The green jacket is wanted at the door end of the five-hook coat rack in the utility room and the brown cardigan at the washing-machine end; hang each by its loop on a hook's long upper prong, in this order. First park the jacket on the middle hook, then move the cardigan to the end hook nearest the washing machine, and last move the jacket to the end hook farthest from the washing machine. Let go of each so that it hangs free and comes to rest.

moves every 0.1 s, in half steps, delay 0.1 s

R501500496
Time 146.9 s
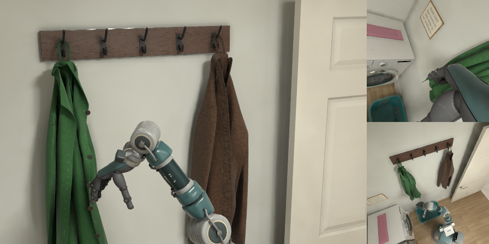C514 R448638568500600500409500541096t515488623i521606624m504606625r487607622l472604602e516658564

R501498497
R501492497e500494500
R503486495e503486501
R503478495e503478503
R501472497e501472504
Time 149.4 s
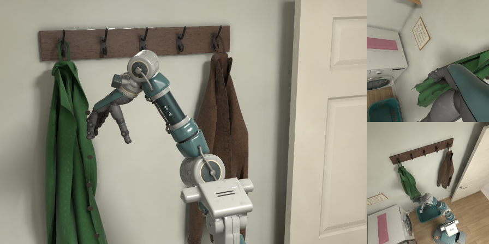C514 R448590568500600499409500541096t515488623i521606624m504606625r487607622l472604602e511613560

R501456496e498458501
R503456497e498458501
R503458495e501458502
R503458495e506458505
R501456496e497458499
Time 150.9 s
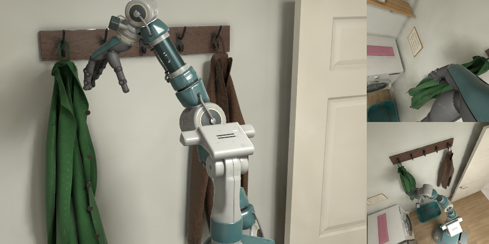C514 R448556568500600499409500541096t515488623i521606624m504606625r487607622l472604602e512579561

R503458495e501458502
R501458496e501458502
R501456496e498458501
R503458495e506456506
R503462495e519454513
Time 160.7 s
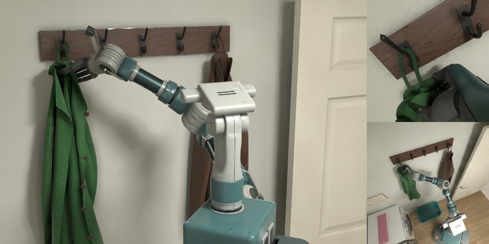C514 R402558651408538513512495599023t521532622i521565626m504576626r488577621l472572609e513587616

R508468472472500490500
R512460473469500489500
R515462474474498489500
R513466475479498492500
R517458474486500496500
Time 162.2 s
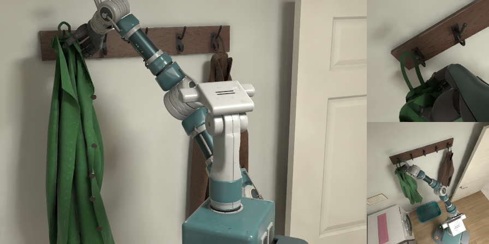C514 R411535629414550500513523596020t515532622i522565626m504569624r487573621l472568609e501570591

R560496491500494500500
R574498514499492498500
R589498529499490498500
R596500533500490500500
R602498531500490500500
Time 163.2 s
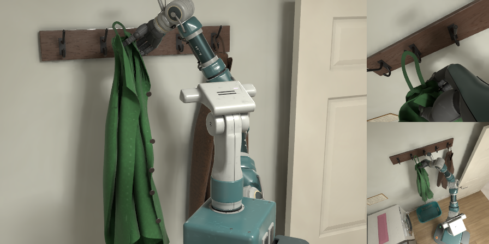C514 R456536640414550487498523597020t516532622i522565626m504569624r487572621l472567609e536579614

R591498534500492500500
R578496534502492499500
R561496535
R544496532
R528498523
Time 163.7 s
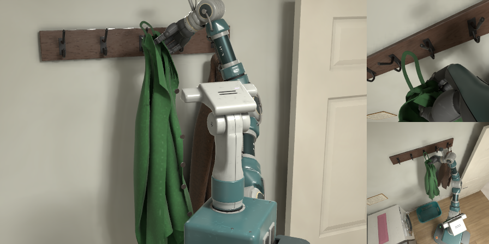C514 R476536651415550482493522597020t516532622i522565626m504568624r487572621l473567609e545584618

R518498511
R511496501
R505494496
hold
hold
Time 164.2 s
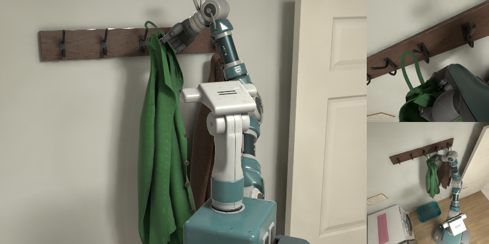C514 R479536655415550482493522597020t516532622i522565626m504568624r487572621l473567609e546584618

R500498500503502501500
R498502507509504503500
R494504514516506505500
R491504519519508507500
R489506526516508505500
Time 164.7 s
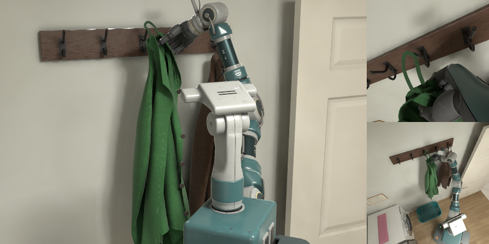C514 R478537658414549489495514599020t516532622i522565626m504568624r487572621l473566609e548587620

R488510529514506504500m500499500r501498500
R489518531
R491528530
R493536525
R495540516503502501500
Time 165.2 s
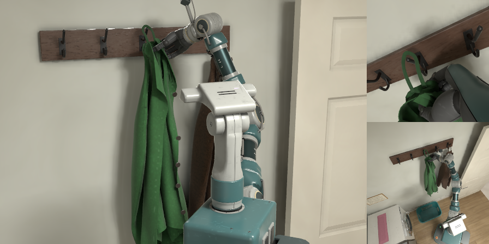C514 R474543668412548495498507600020t516532622i522565625m504568624r488572621l473566609e549593624

R497538511
R497534509505500503500
R497526509512500505500
R497516509519500507500
R497512509523500507500
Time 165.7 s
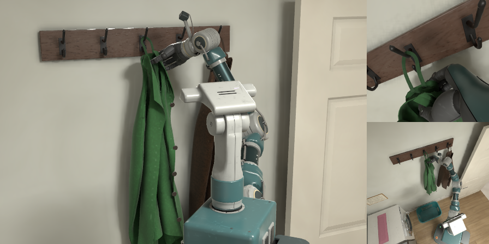C514 R472553673411545499499501600020t517532622i522565625m504567624r488571621l473566609e552603628

R498510507523500507500
R499508504519500507500
R501506502512500505500t499519493r500498500l500499500
R502504499507500502500
R501502497
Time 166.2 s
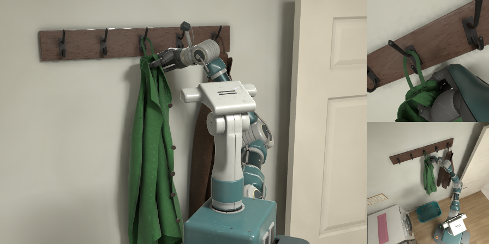C514 R471555676409540505499486599019t518532622i522565626m504567624r488571621l473565609e556611630

hold
hold
R501506496t499509497i499490497m500499500r500499500
R499508498t501500500i499500500m500499500r500499500
R500510500t500499500i500501500m500501500r500501500l500501500
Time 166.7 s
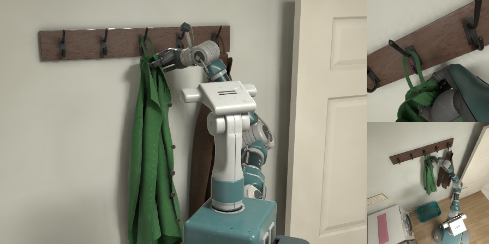C514 R471555676408540506499485599020t518532622i522566626m505568624r488571622l473565609e557611630

R500510500t499498500i500501500m500502500r500502500l500502500
R501510502t499498500i500501500m500502500r500503500l500503500
Rt498497501i500501500m500502500r500503500l500503500
R500508500t496487502i500511499m499509500r500508500l500512500
Rt494477502i499517499m499513500r500512500l500516500
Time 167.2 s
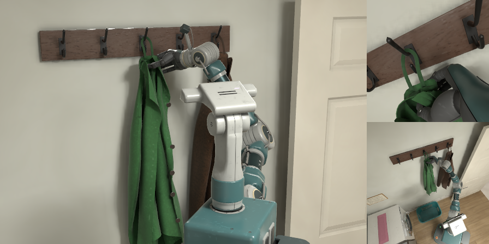C514 R471556677408540505499485599026t521530622i522569626m505572625r488575622l473569609e557612630

Rt492467501i499518499m499518500r500515500l500517500
R501502497t495473500i499516500m500518500r500516500l500515498
Rt499483500i500515500m500517500r500516500l500513496
R503498495t501489499i500513500m500515500r500514500l500510496
Rr500509500l499511495
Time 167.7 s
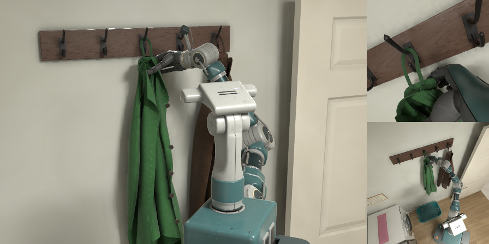C514 R470557677409540505499485599091t514492624i521597625m504600625r488600622l473596607e557612630

Ri500505499
R503498495i500503499
hold
R503498495
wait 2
R517498495
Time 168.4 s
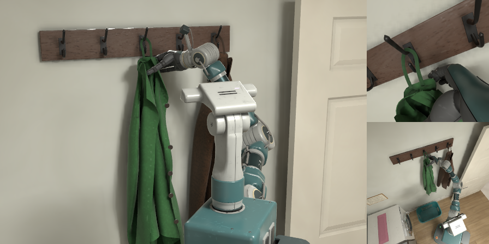C514 R471557677409540505499485599096t515488623i521605624m504606625r488606622l472603603e557612630

R534498494
R552498492
R564498490
R573496479
R575494464501500502500
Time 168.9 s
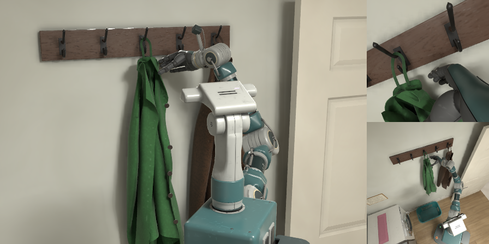C514 R482557676409540506499485599096t515488623i521605624m504606625r488606622l472603603e561616630

R568490443
R563490428501498502500
R563488421501498504500
R569488428501500504500
R579490446501500504500
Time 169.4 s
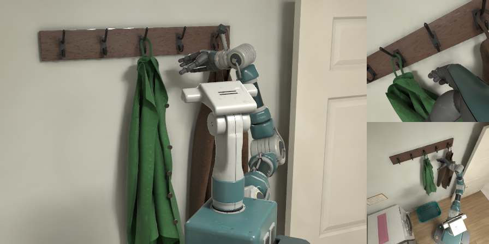C514 R500555660407537506500484599096t515488623i521605624m504606625r488606622l472603603e567622630

R588494468500500506500
R596496493500498506500
R600498512502498506500
R600500525502500508500
R598500530502500508500
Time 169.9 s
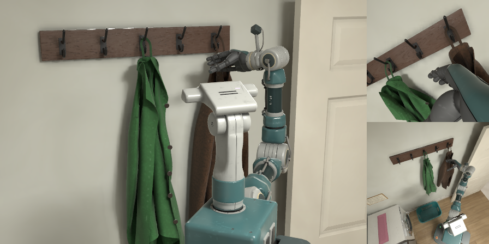C514 R522554656406533506500483599096t515488623i521605624m504606625r488606622l472603603e571626629

R596500533502500508500
R594500533502502508500e499494503
R594502538502502508500e492488502
R591504543502500506500
R576504549502500508500
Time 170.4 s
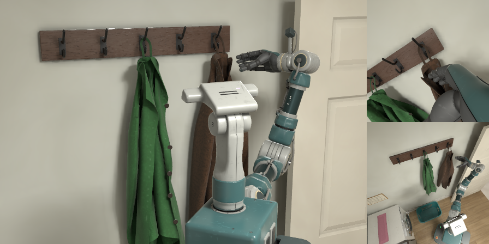C514 R551554667403525506502482598096t515488623i521605624m504606625r488606622l472603603e571626629

R553504555502502508500
R524506562502502506500
R498508566501502504500
R474508571501502504500
R462510571
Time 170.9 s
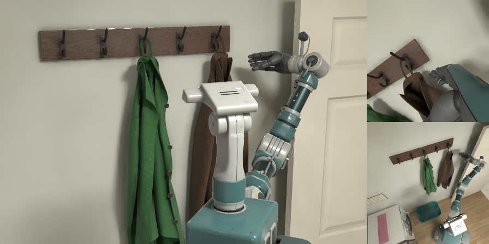C514 R560556684402519506503480598096t515488623i521605624m504606625r488606622l472603603e570621628

R461510563501502502500
R466508551501502502500
R477504533
R485502519501500502500
R492500507
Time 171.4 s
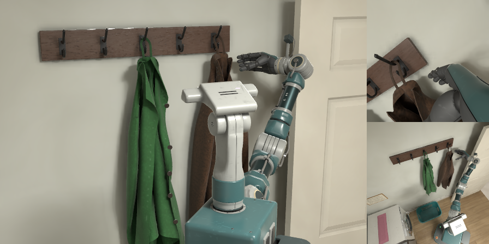C514 R552558698402518507503480598096t515488623i521605624m504606625r488606622l472603603e567620629

hold
hold
hold
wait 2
R496502495
hold
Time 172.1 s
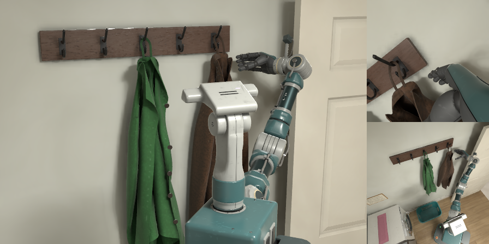C514 R551558700402517507503480598096t515488623i521605624m504606625r488606622l472603603e567620629

R497500497
hold
hold
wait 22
R486500494t500510501i500491501m500494500r500495500l500496502
R469498495
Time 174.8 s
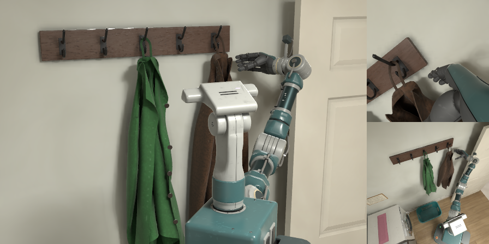C514 R550558700402517507503480598096t515488623i521605624m504606625r488606622l472603603e567620629

R455498497t500509501i500493500m500494500l500495502
R447498498t500507500i500494500m500494500r500497499l500495502
R445498498t500507500i500494500m500494500r500497499l500495502
R449500499t500506500i500493500m500495500r500496500l499494502
R461500497t500507500i500494500m500495500r500494500l499495501
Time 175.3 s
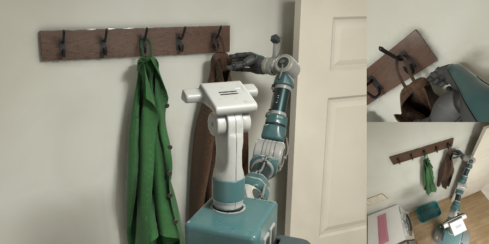C514 R539558700402518507503480598076t515503624i521592625m504596625r488599621l473591609e567624630

R475498495t500506500i500494500m500495500l499498500
R488498495t500505500i500499500m500495500r499495500l499501499
Rt500505500m500495500r499495500l499507498
Rt500504500m500495500r500495500
Rt500504500m500495500r500495500
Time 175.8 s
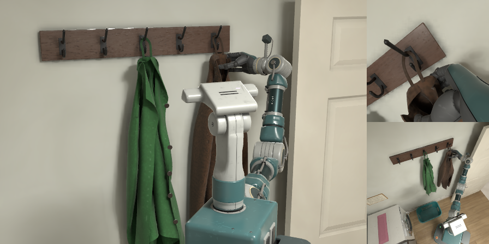C514 R533558701402517507503480598061t515511624i521586625m504588625r487591621l473584611e568626630

Rt500503500m500495500r500499500
Rt500503500m500495500r500501500
Rt500503500m500495500
Rt500503500m500500501
Rt500503500m500501500
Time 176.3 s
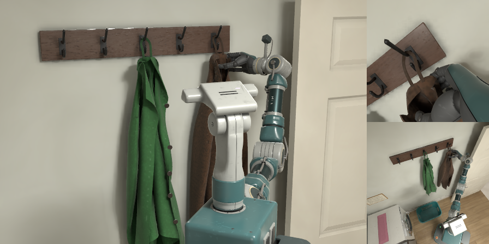C514 R533558701402517507503480598053t515516624i521587625m504581625r487589621l473588610e568626630

hold
Rt500502500
Rt500502500
hold
Rt500502500
hold
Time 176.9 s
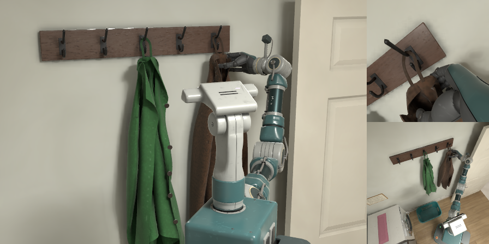C514 R533558701402517507503480598049t515521624i521587625m504582625r487590621l473588609e568626630

hold
Rt500501500
Rt500501500
Rt500501500
Rt500501500
Rt500501500
Rt500497500i500499500r500499500
Rt500508498i500493500m500497499r500498500
Rt501520495i500486500m500493499r500496500l500501500
Rt502528491i500484499m500491499r500495500
Rt502519493m500493499r500495500
Rt502514495i499488497m500490498r500495500l500499500
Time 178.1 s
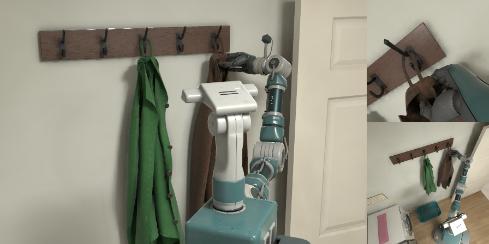C514 R533558701402517507503480598021t516541619i521575625m504578625r487586621l473589609e567626630

Rt501512496i499489498m500489498r500496500
Ri500490498m500489498r500496500
Rt501514494r500496500l500499500
R502498493497500499500i500491498m500490498l500498500
R503492489491502497500t501515493r500497500
